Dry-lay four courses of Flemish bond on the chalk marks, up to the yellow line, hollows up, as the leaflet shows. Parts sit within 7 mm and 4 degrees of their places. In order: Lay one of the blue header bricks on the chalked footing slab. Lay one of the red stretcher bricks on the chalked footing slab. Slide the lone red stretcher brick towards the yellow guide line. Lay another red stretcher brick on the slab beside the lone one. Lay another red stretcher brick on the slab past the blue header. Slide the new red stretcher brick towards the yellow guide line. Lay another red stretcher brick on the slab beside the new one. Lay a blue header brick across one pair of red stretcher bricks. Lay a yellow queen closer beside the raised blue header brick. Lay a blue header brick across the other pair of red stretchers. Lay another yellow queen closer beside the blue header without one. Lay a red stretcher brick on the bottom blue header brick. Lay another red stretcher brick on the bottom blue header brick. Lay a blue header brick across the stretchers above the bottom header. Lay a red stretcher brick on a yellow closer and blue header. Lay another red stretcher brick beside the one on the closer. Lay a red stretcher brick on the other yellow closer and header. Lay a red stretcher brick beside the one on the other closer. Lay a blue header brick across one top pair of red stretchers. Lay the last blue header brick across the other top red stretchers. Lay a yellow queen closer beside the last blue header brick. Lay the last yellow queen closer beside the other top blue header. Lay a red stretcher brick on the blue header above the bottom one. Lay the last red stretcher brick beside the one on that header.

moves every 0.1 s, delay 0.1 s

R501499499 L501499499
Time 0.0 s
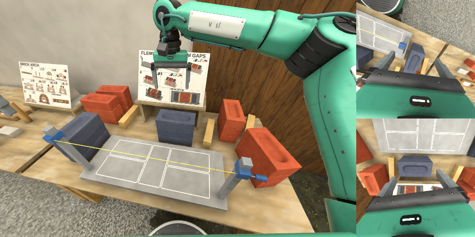C541 R493555358500600500400500501110e576512318 L370549314500600500400500500110e348508224 E499541

R501497499 L501496499
R501490499e498492501 L501490499e500491502
R501482498e499483501 L501482498e500482502
R502474498e499477500 L501474498e500476502
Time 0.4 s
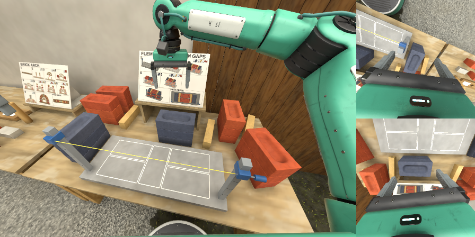C541 R493554358501600499400501501110e576512318 L370549313500600500400500500110e348508224 E499541

R502472498e498477500 L501471498e502475502
R501473499e497478500 L501473499e501476503
R501477499e498479501 L501477499e500478502
R501480499e499481501 L501480499e500479502
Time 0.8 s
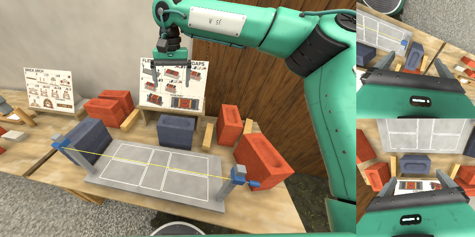C541 R493553358501600499400501501110e576511318 L369547313500600500400500500110e348508224 E499541

R501481499e499481501 L501480499e500479502
R501485499e499483502 L502485499e498482502
hold
hold
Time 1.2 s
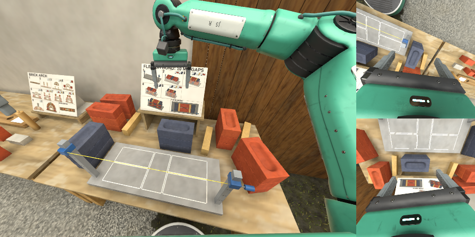C541 R493555358500600499400500501110e576512318 L370549314500600500400500500110e348509224 E499541

hold
hold
hold
B501501499
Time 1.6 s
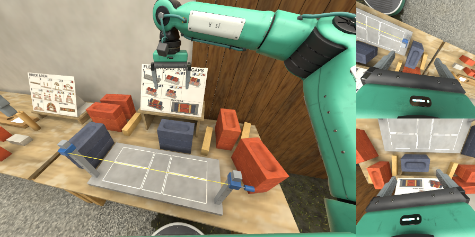C541 R493555358501600499400501501110e576512318 L370549314500600500400500500110e348509224 E499541

B505507496
B512518490
B519529483
B526539478
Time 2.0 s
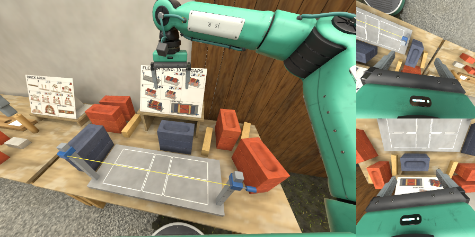C541 R493554359500600500400500501110e575512319 L369549314499600500400499500110e346509225 E499541

B532546474
B535551471
B537553468
B537553468
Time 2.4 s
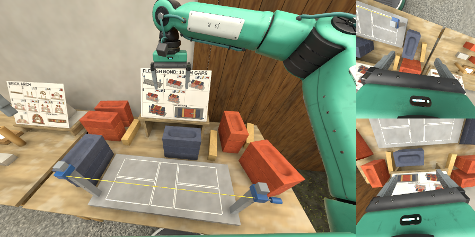C541 R493555358501600499400501501110e578512317 L369549314500600500400500500110e350509221 E499541

B535550471
B531546474
B526537479
B519527484
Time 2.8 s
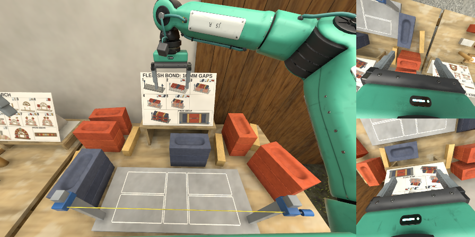C541 R494555358501600499400501501110e578512317 L370550313500600499400500500110e349508223 E499541

B511516490
hold
hold
hold
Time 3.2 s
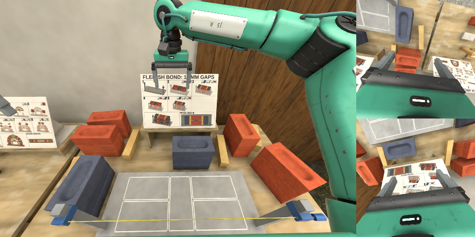C541 R494554358500600499400500501110e577512318 L370549313500600500400500500110e348508224 E499541

hold
hold
R500500500 L500500500 E500505
E500524
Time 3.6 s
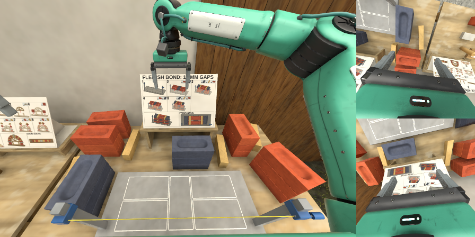C541 R493555358501600499400501501110e577512318 L370549314500600500400500500110e348508224 E499541

E500547
E500561
E500552
hold
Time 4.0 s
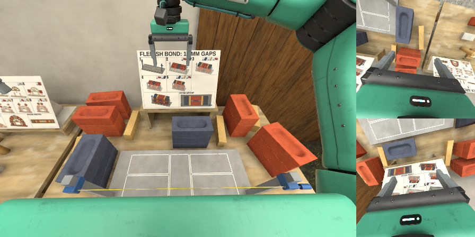C551 R493551361501600499400501501110e576508321 L370545316500600500400500500110e348505227 E499551

R501499499
hold
hold
hold
hold
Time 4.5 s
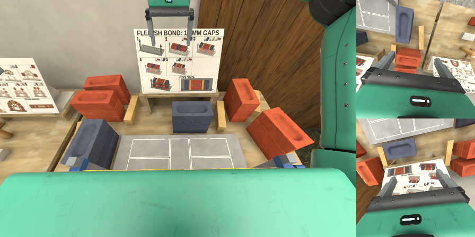C556 R493549362501600499400501501110e577506322 L370544317500600500400500500110e348503228 E499556

R501500499
R503503498500503500500
R505508497500507500500
R508514495500512500500
R510520494500516500500
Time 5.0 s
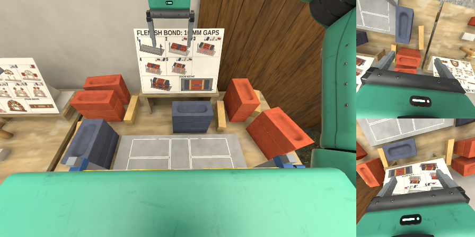C556 R494551361501600499400501506110e578507322 L370544317500600500400500500110e348503228 E499556

R512523494500519500500
R512524494500520500500
R512524493500520500500
R512524493500519501500e512504499
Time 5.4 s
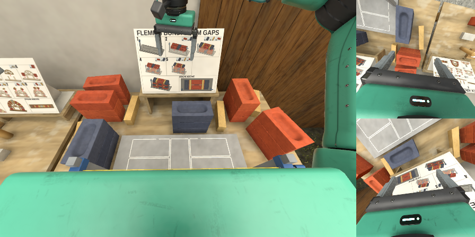C556 R498560359501600499405501531110e583509322 L370544317500600500400500500110e348503228 E499556

R512524493500519501500
R512524493500520500500
R512525493500520500500
R512525494500520500500
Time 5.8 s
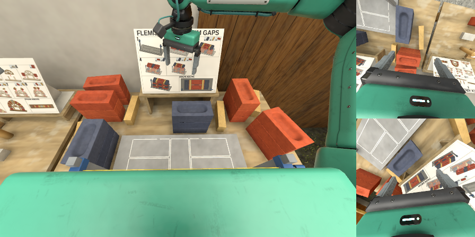C556 R503571357500600499418501557110e588511321 L370544317500600500400500500110e348503228 E499556

R512525494500520500500
R512525493500520500500
R512525493500520500500e507504499
R512525494500519500500
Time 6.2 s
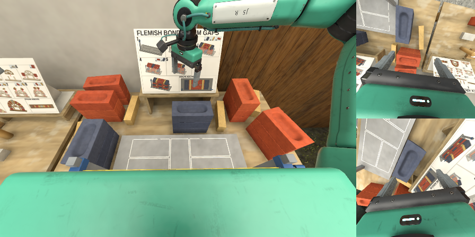C556 R508583354500600499441501581110e594514320 L370544317500600500400500500110e348503228 E499556

R512525494500519500500
R512526493500520500500
R511525493501520500500
R511526493500520500500
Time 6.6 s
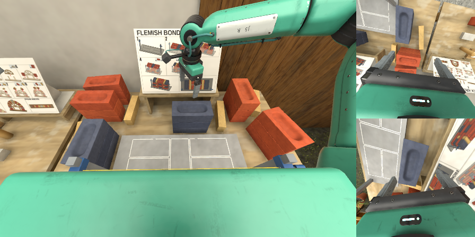C556 R512593352501600499462501593110e596516320 L370544317500600500400500500110e348503228 E499556

R511525494500519500500
R511523494500517500500e505504500
R509517495500513500500
R506512496500510500500
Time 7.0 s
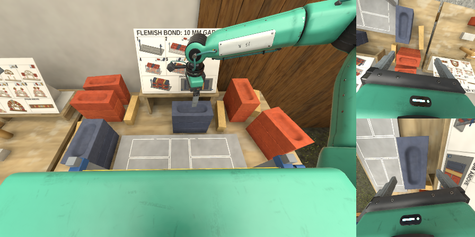C556 R516605349501600499492501600110e599518320 L370544317500600500400500500110e348503228 E499556

R504508497500507500500
R503505498500504500500
hold
hold
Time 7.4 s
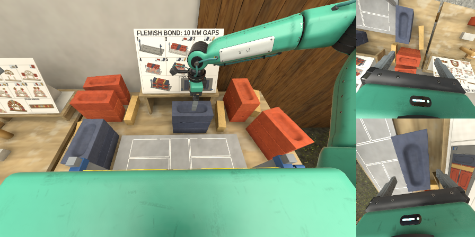C556 R517608349501600499500501600110e599519320 L370544317500600500400500500110e348503228 E499556

hold
hold
hold
R502498498
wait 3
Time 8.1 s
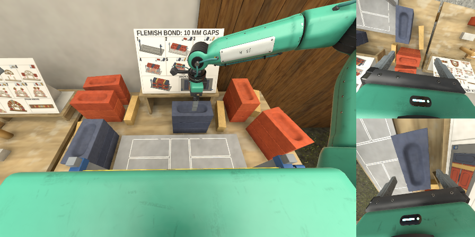C556 R518608348501600499500501600110e600519320 L370544317500600500400500500110e348503228 E499556

R502507499
R502516499
R502527498500500501500
R501533499
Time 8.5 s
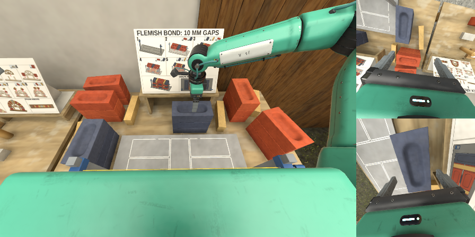C556 R518612348501600499500501600110e599523321 L370544317500600500400500500110e348503228 E499556

R501533499
R501526499e494512506
R501518499
R501511499
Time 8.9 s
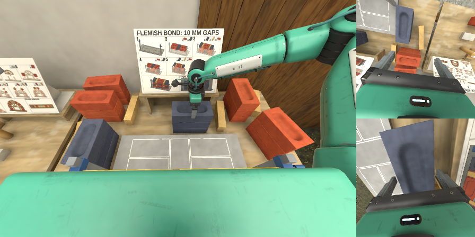C556 R518624348500600499500501600110e598528323 L370544317500600500400500500110e348503228 E499556

R501506499
hold
hold
R501499499501500500460
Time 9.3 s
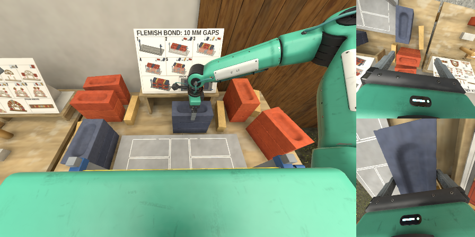C556 R518627348500600499500501600110e597529324 L370544317500600500400500500110e348503228 E499556

R501499499501500500460
R501499499500500500460
R501499499500500500490
R501499499500500500490
R501499499500500500490
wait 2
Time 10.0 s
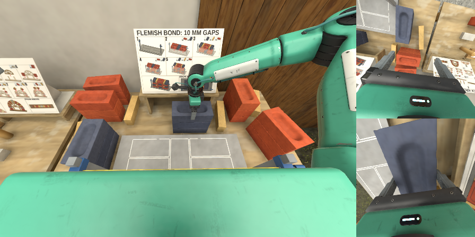C556 R518627348500600499500501600103e597529324 L370544317500600500400500500110e348503228 E499556

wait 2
R501491499
R501484499
R501482500
R500486500
hold
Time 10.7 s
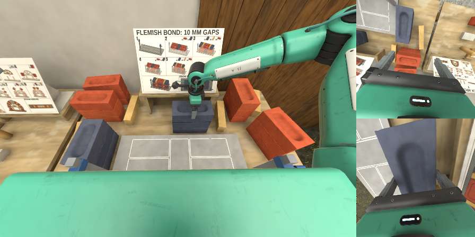C556 R518625348500600499500501600102e598528323 L370544317500600500400500500110e347503227 E499556

hold
hold
hold
L500501497501500499500
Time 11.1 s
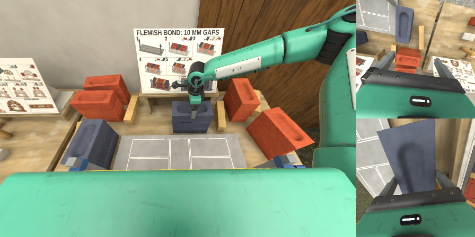C556 R518625348500600499500501600103e598528323 L370544317500600500400500500110e348503227 E499556

L498504496501500498500
L497507496501499497500
L496510496501499496500
L496513495501499496500
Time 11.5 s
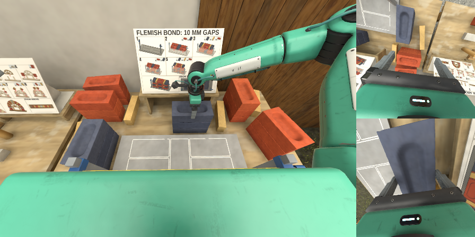C556 R518625348500600499500501600103e598528323 L368546316503600501400503499110e346506226 E499556

L497516495501500495500
L498518496502500494500
L500521498502500493500
L502524500502501492500e489530502
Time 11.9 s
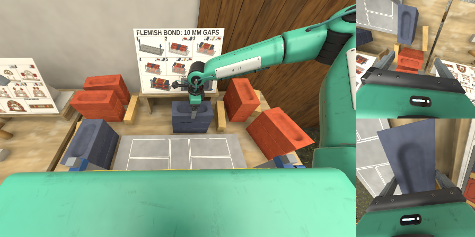C556 R518625348500600499500501600103e598528323 L367554316512599503401512499110e342515224 E499556

L505526502502502491500e488535506
L510527504502503491500e488538509
L515528507502504491500e489539513
L521528510502505491500e490541518
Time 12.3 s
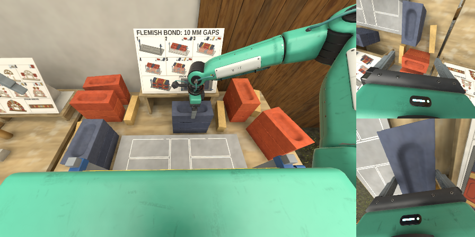C556 R518625348500600499500501600103e598528323 L370567318526596505404526504110e337532226 E499556

L526528512502506491500e491543522
L532526515502508492500e493541528
L538523517502510492500e496537534
L543521518502511493500e499535539
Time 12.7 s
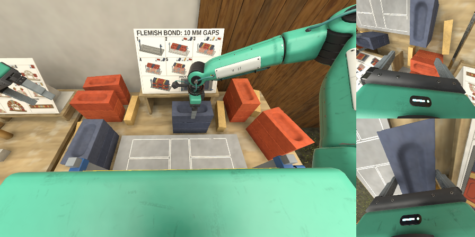C556 R518625348500600499500501600103e598528323 L382578325539592503409538515110e335547236 E499556

Re499498500 L548518519503512494500e501531543
L551514518503513495500e504525546
L554509517504515497500e507518549
L556507515503516499500e510513552
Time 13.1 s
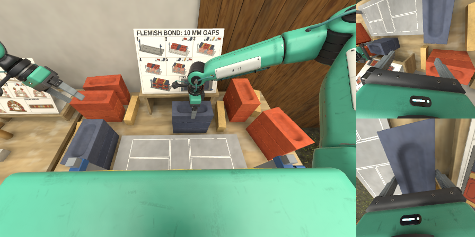C556 R518625348500600499500501600103e598528323 L400585332545589499415543531110e335556249 E499556

L556503513504515500500e513503552
L556501510504515501500e516497552
L553499507504516503500e518492551
L550499504504516505500e519487548
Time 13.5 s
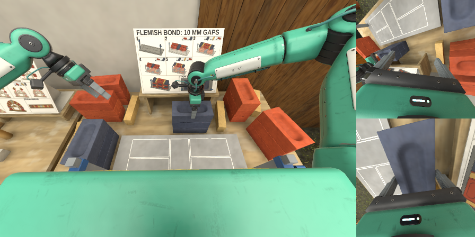C556 R518625348500600499500501600103e598528323 L423587337543590493424541551110e341558269 E499556

L546498502505515506500e520481545
L542498500505514507500e522477540
L536498498505512508500e523473536
L532498497505512509500e522472532
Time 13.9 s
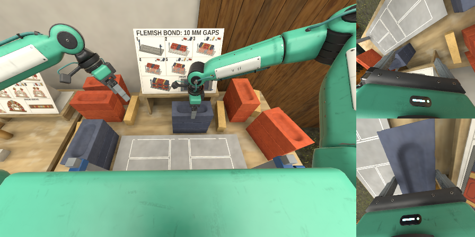C556 R518625347500600499500501600103e598527323 L443587338531595490435529570110e351548291 E499556

L527498497505511509500e523470528
L522498497504510509500e522470524
L517499497504509509500e522471520
L513499497504507509500e520473516
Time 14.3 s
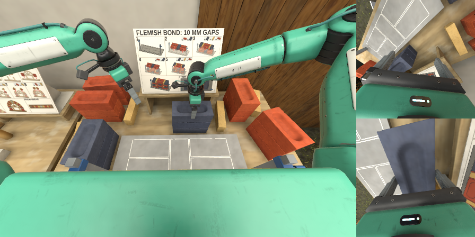C556 R518625347500600499500501600103e597527323 L453587338517598493444516581110e361535300 E499556

L510499497504506508500e519475513
L507498498504505508500e517476510
L505498498504505507500e515480508
L503498498503504506500e513483506
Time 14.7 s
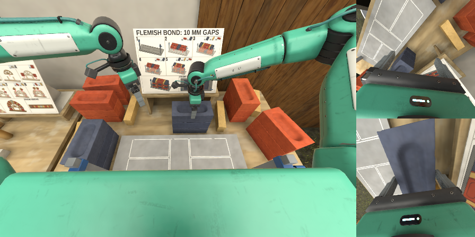C556 R518625347500600499500501600103e597527323 L456587338506600497448506585110e366527304 E499556

L502498498502503504500
L501499499501502503500e508492504
L500499499501501502500
hold
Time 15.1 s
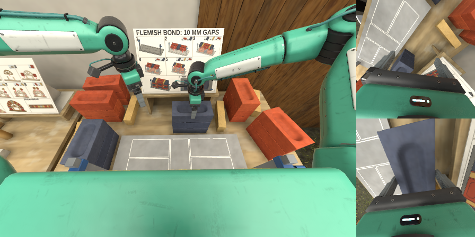C556 R518625347500600499500501600103e597527323 L456587338500600499452501588110e370521305 E499556

hold
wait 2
L501498497
L501497496
hold
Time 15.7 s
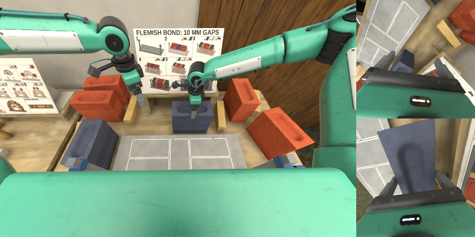C556 R518625347500600499500501600103e597527323 L456586337500600500452500588110e370520305 E499556

hold
R500491499500500500510
R500483499500500500503
R502475498 L501500499
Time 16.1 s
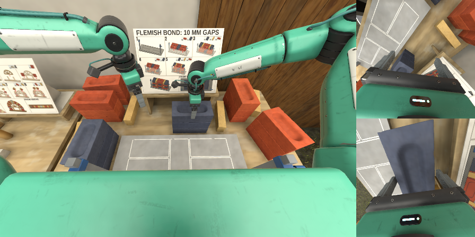C556 R518621348500600500500500600106e598526322 L456586337500600500452500588110e371520305 E499556

R505471498 L508503501500503500500
R509467499499500500505 L517507504500506500500
R515471499e515486488 L529513507500510500500e527501523
R520478499 L539518509500513500500
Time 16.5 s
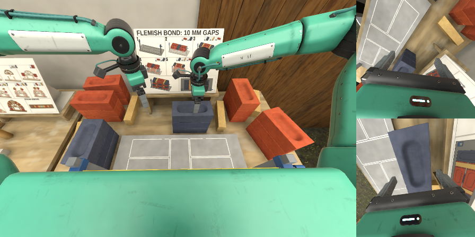C556 R521609348500600499500501600110e603520318 L463590339500600500459501591110e377521311 E499556

R523488498500500500500 L544520510501515500500
R523494499 L545520511501516500500
R522497499 L544520511500516500500e543511527
R521498499 L542520510500515500500e541510523
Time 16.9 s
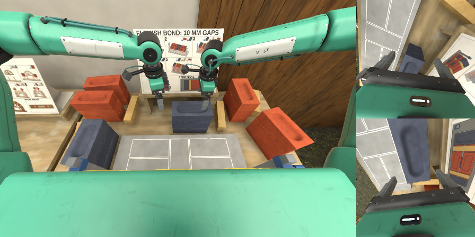C556 R530606348500600499500501600110e611519313 L481599344499600499480501598110e394525322 E499556

R518500499 L536517509501512500500
R514500499 L529513507501510500500
R510500499 L521509505501508499500
R507499499 L514506503501506499500
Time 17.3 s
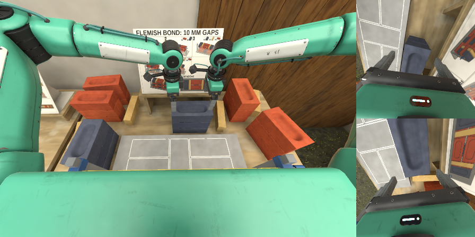C556 R536606347500600499500501600110e616520310 L494605347499600500496500600110e406529328 E499556

R504499499 L509504502
R502499499 L506502501500502500500
hold
hold
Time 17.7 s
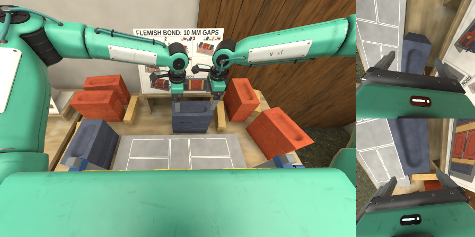C556 R538606347500600499500501600110e617520309 L497606348499600500499500600110e409530329 E499556

L499499499
hold
hold
R500499499
R499499499 L499499499
L498499500
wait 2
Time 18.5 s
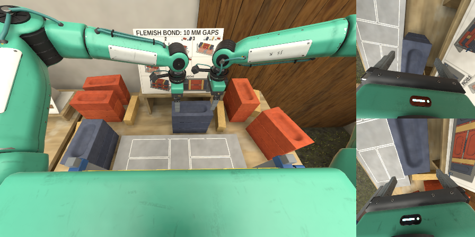C556 R538606347500600499500501600110e617520309 L497606348499600500499500600110e409530329 E499556

hold
R499507499 L499507499
R499516499e497506505 L499515500
R499528499e495511508 L499527501
